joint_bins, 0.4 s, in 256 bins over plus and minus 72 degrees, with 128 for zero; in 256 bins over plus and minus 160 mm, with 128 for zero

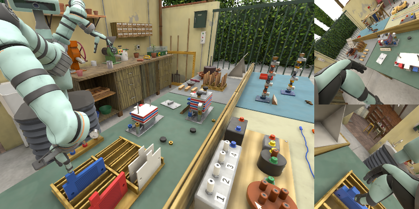R joints 51 129 -118 98 -62 84 -17, 9 -576 171, 0 0 -100, -43 90 0, 38, tips 13 14 105, 17 65 105, 3 65 105. L joints 146 38 -86 120 -104 96 -97, 282 -48 452, -1 2 -100, -100 -3 1, 81, tips 13 10 103, 18 -89 104, 3 -90 105. Torso joints 316. Base. Camera 106 -1010 537, 43 79 -44, 87 -49 -3

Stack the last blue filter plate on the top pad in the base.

128 127 127 128 129 127 128 115 128 130 128 128 126 128 129 126 128 128 128 128 128 128 128 128 255 128 128 128 128 128 128 128 128 128 128 128 128 128
